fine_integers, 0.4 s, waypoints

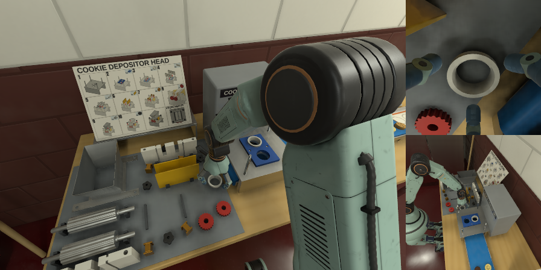R 400 30 816, 0 0 -100, 0 -100 0, 73, tips 0 -45 146, 39 22 146, -39 22 146. Base. Camera 56 186 1437, 68 -21 -70, -29 -96 0
39997,3038,81622,31385,1,-46,7328,0,-4497,14626,3857,2196,14639,-3861,2228,14637,0,0,0

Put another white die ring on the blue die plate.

39989,3033,80891,31385,4,-28,7406,0,-4527,14630,3891,2229,14642,-3895,2261,14640,-6,3,0
